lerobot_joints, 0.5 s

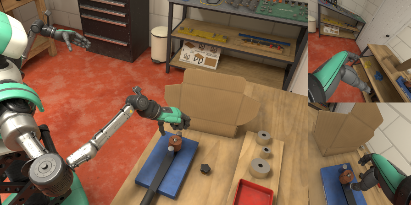R joints 61 84 -41 107 59 -63 39, 559 -447 153, 18 -9 -98, 95 -23 20, 70, tips 15 4 125, 24 89 125, 6 89 125, -10 40 66, -22 39 59. L joints 10 37 30 144 70 -82 77, 426 217 222, 28 -85 -45, -92 -38 14, 96, tips 15 12 123, 21 -106 124, 4 -106 125, -13 -107 122, -28 -104 102. Torso joints 207. Base. Camera 123 -1019 891, 39 65 -65, 86 -51 1
{"right_j1.pos": 60.8, "right_j2.pos": 84.4, "right_j3.pos": -40.5, "right_j4.pos": 107.3, "right_j5.pos": 59.0, "right_j6.pos": -62.9, "right_j7.pos": 38.6, "right_grip.pos": 73, "right_thumb_x.pos": 14.6, "right_thumb_y.pos": 4.3, "right_thumb_z.pos": 124.6, "right_index_x.pos": 23.5, "right_index_y.pos": 89.3, "right_index_z.pos": 125.4, "right_middle_x.pos": 6.3, "right_middle_y.pos": 89.4, "right_middle_z.pos": 125.5, "right_ring_x.pos": -9.9, "right_ring_y.pos": 39.9, "right_ring_z.pos": 66.2, "right_little_x.pos": -21.6, "right_little_y.pos": 39.0, "right_little_z.pos": 59.3, "left_j1.pos": 9.8, "left_j2.pos": 37.0, "left_j3.pos": 30.4, "left_j4.pos": 143.8, "left_j5.pos": 70.3, "left_j6.pos": -81.9, "left_j7.pos": 77.3, "left_grip.pos": 100, "left_thumb_x.pos": 15.0, "left_thumb_y.pos": 12.0, "left_thumb_z.pos": 123.1, "left_index_x.pos": 21.1, "left_index_y.pos": -105.6, "left_index_z.pos": 124.2, "left_middle_x.pos": 4.0, "left_middle_y.pos": -106.2, "left_middle_z.pos": 125.3, "left_ring_x.pos": -12.6, "left_ring_y.pos": -106.9, "left_ring_z.pos": 121.5, "left_little_x.pos": -28.1, "left_little_y.pos": -104.4, "left_little_z.pos": 102.2, "t1.pos": 207.2, "forward.pos": 0.0, "left.pos": 0.0, "turn_left.pos": 0.0}

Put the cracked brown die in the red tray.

{"right_j1.pos": 60.4, "right_j2.pos": 84.9, "right_j3.pos": -40.5, "right_j4.pos": 108.9, "right_j5.pos": 58.3, "right_j6.pos": -63.2, "right_j7.pos": 40.8, "right_grip.pos": 73, "right_thumb_x.pos": 14.7, "right_thumb_y.pos": 4.8, "right_thumb_z.pos": 124.6, "right_index_x.pos": 23.5, "right_index_y.pos": 88.7, "right_index_z.pos": 125.4, "right_middle_x.pos": 6.3, "right_middle_y.pos": 88.9, "right_middle_z.pos": 125.5, "right_ring_x.pos": -9.9, "right_ring_y.pos": 40.1, "right_ring_z.pos": 65.6, "right_little_x.pos": -21.4, "right_little_y.pos": 38.9, "right_little_z.pos": 59.4, "left_j1.pos": 9.7, "left_j2.pos": 37.0, "left_j3.pos": 30.4, "left_j4.pos": 143.8, "left_j5.pos": 70.2, "left_j6.pos": -81.9, "left_j7.pos": 77.4, "left_grip.pos": 100, "left_thumb_x.pos": 15.0, "left_thumb_y.pos": 12.0, "left_thumb_z.pos": 123.1, "left_index_x.pos": 21.1, "left_index_y.pos": -105.6, "left_index_z.pos": 124.2, "left_middle_x.pos": 4.0, "left_middle_y.pos": -106.2, "left_middle_z.pos": 125.3, "left_ring_x.pos": -12.6, "left_ring_y.pos": -106.9, "left_ring_z.pos": 121.5, "left_little_x.pos": -28.1, "left_little_y.pos": -104.4, "left_little_z.pos": 102.2, "t1.pos": 207.2, "forward.pos": 0.1, "left.pos": 0.2, "turn_left.pos": 0.0}
